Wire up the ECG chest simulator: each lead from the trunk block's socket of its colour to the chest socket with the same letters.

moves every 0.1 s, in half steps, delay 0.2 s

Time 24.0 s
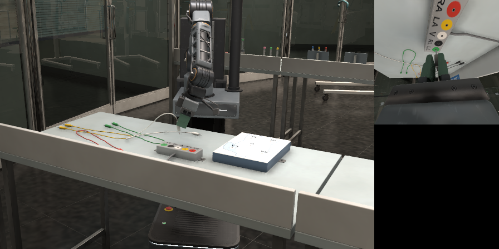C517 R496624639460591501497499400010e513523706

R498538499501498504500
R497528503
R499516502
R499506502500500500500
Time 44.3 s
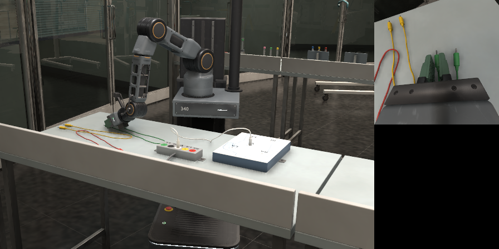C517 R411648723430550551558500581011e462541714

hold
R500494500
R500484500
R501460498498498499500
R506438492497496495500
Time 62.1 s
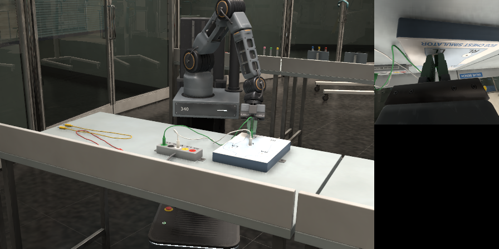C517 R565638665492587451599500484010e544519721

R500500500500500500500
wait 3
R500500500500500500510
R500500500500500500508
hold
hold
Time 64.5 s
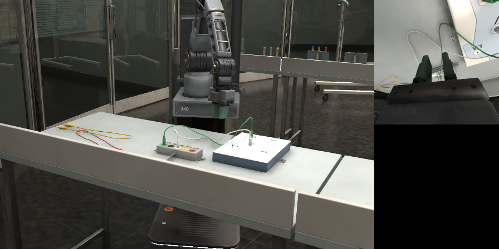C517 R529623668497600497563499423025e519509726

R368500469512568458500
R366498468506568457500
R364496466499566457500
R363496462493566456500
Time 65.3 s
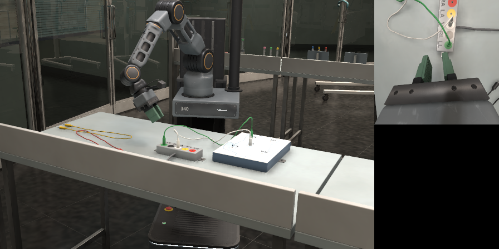C517 R469622654556580478465499406025e478525716

R406534470475558473500
R434558477481544482500
R461574485487528489500
R486576493493512496500
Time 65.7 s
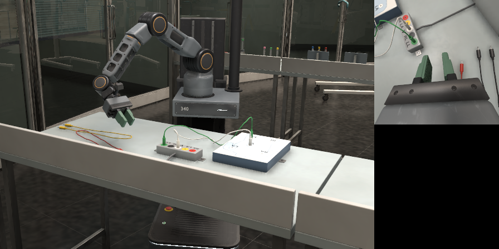C517 R443625647554557438425500434025e462537718

R500564498498504500500
R503540497
R504520499
R502508500
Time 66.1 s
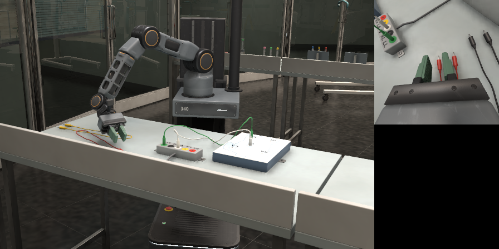C517 R438640645548550428417500444025e456550715

hold
hold
R500512500
R498522499
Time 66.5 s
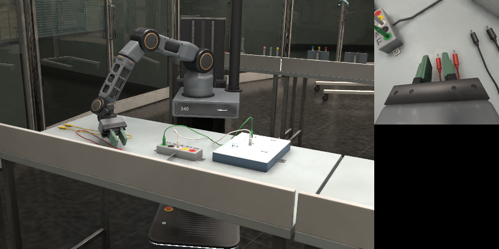C517 R438643645548550428417500444025e455552715

R498524499
R500520500
R500512500
hold
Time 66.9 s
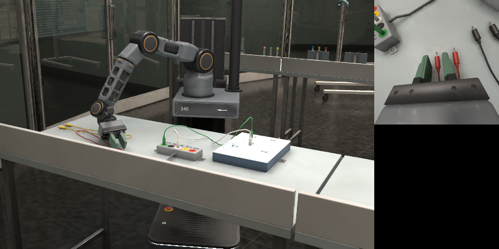C517 R438647644548550428417500444025e454556714

hold
R500502500500500500474
hold
hold
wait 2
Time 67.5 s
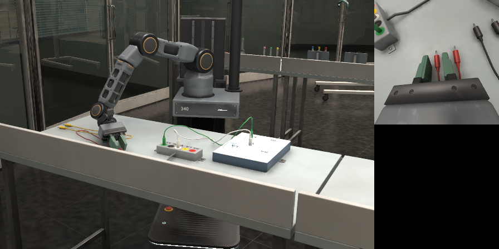C517 R438648644548550428417500444026e454556714

hold
hold
hold
hold
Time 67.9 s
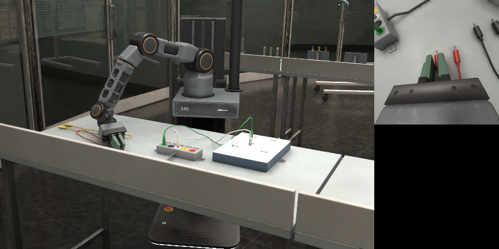C517 R438648645548550428417500444011e454556714

hold
R500494500
R500484500
R504460499502498501500
R510436499505494503500
R522414498513484509500
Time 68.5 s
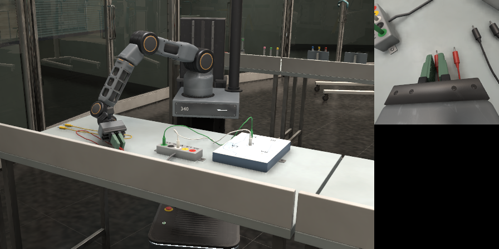C517 R438646645548550428417500444011e454555714

R537402499520472515500
R555400496527458526500
R571402496532450535500
R585410493533444541500
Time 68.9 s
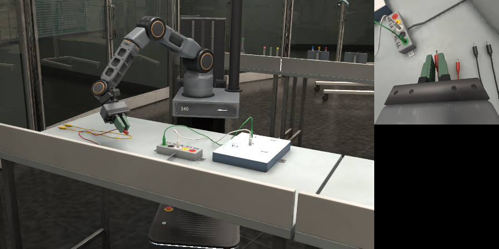C517 R446624644554566447430499428011e465535716

R593422491531440548500
R598440488526438553500
R603456484519436557500
R607476481511436561500
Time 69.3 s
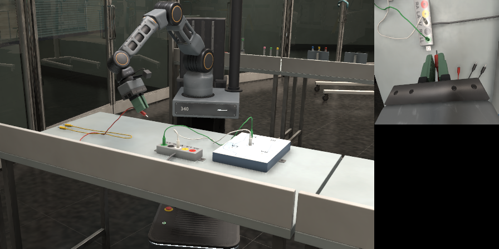C517 R463608642543588482463499407011e479525715

R608490477504434563500
R605506474495432563500
R600520473487432563500
R588542472480436559500
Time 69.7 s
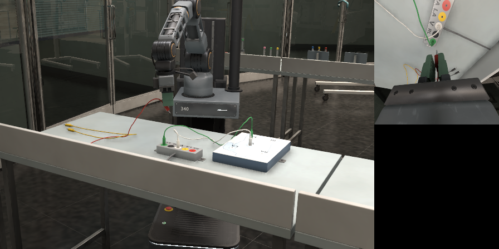C517 R486603638501600499513499401011e500518714

R574560473476442551500
R552580479480454536500
R533592485485468522500
R515588492490484511500
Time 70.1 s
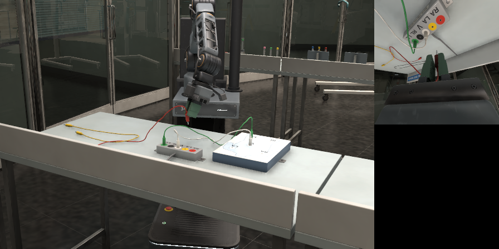C517 R506617632464590474559500420011e517519711

R504572499
R498546500
R496522501
R496508501
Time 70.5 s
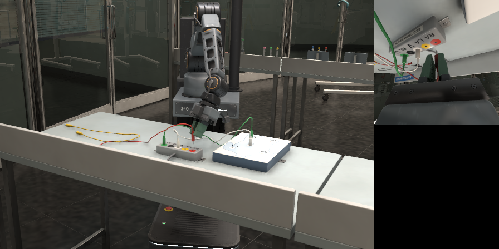C517 R509632631462587468565500424011e520525705

hold
hold
hold
R500500500
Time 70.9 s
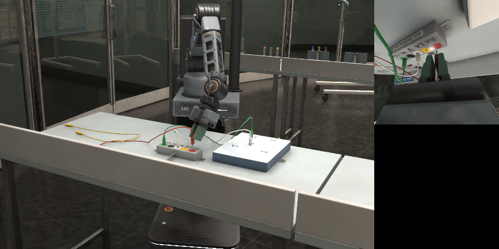C517 R508633631462587468565500424011e520526704

R500504500
R498510500
R498512499
R498512499
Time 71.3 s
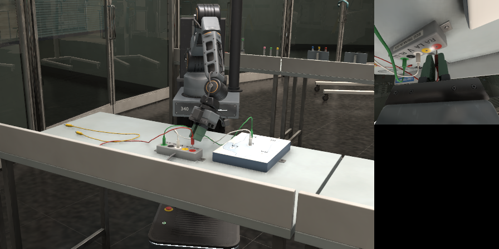C517 R508634631462587468565500424011e520526703

R498512500
R500510500
R500510500
R500510500
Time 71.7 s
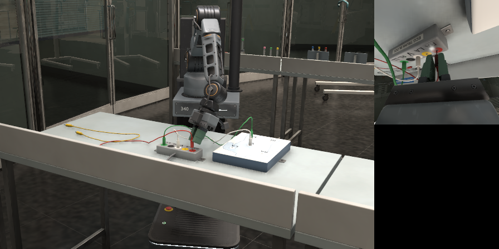C517 R508637631462587468565500424011e520528702

hold
hold
R500512500
R500522500
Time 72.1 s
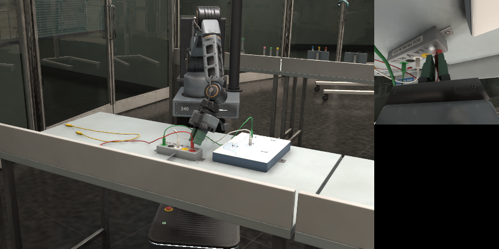C517 R508637631462587467565500424011e520529701

R500526500
R500528500
R500528500
R498526500
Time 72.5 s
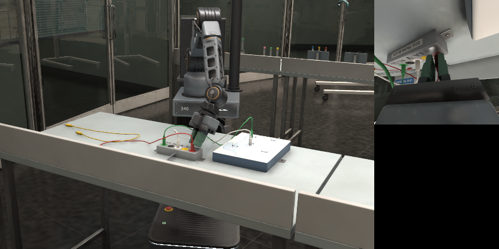C517 R508640631461586467565500424011e520530700

R498528500
hold
hold
R499516502
